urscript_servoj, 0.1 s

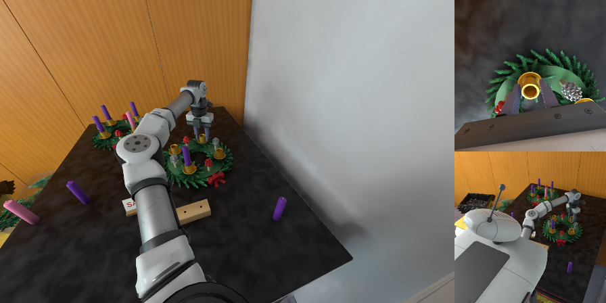R joints -18 104 92 54 77 97 -5, 889 -111 62, 0 -1 -100, -52 -85 1, 38. Torso joints 666. Base. Head -18 38. Camera 252 -27 470, 75 -25 -62, -31 -95 0
servoj([-0.3168, 1.8235, 1.6079, 0.9462, 1.3377, 1.6860, -0.0909])
rq_move(168)
set_torso([0.666])
set_base([0.000, 0.000, 0.0000])
set_head([-0.3181, 0.6654])

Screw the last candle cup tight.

servoj([-0.3192, 1.8374, 1.6331, 0.9520, 1.3132, 1.6701, -0.5962])
